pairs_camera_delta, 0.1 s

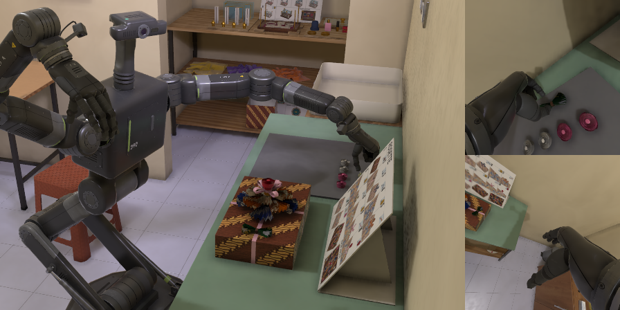R -296 -64 1220, -1 89 45, 87 23 -43, 96, tips 15 -12 123, 21 106 124, 4 106 125, -13 107 122, -28 104 102. L 446 45 1965, -2 89 45, -97 -13 21, 12, tips 15 -28 124, 15 -66 125, 6 -43 74, -10 -41 66, -21 -40 59. Base. Camera 977, 1 -89 -45

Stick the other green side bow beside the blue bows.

R: position x=+0 y=+0 z=+0 rotation rx=-0.1 ry=+0.0 rz=+0.0 | L: position x=-2 y=+12 z=+6 grip=+1 thumb thumb_x=+0 thumb_y=+1 thumb_z=+0 index index_x=+0 index_y=+0 index_z=+0 middle middle_x=+0 middle_y=+0 middle_z=+0 little little_x=+0 little_y=+0 little_z=+0 | base forward=+0 left=+0 turn_left=+0.0
